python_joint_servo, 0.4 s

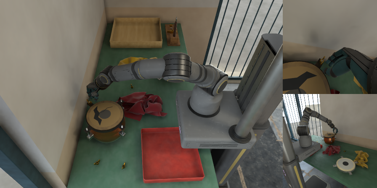R joints -40 48 -55 99 47 22 12, 587 -47 177, 7 12 -99, 75 -66 -2, 15, tips 13 26 104, 17 53 105, 3 53 105. Torso joints 587. Base. Camera 338 648 945, 1 -69 -73, -100 -2 0
arm.servo_j([-0.705, 0.843, -0.955, 1.722, 0.816, 0.381, 0.202])
arm.gripper.move(0.015)
arm.move_thumb(0.013, 0.026, 0.104)
arm.move_index(0.017, 0.053, 0.105)
arm.move_middle(0.003, 0.053, 0.105)
torso.move(0.587)
base.move(0.000, 0.000, 0.000)

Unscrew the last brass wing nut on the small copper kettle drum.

arm.servo_j([-0.860, 1.408, -1.397, 1.341, 0.780, 1.000, 1.519])
arm.gripper.move(0.014)
arm.move_thumb(0.013, 0.025, 0.104)
arm.move_index(0.017, 0.052, 0.105)
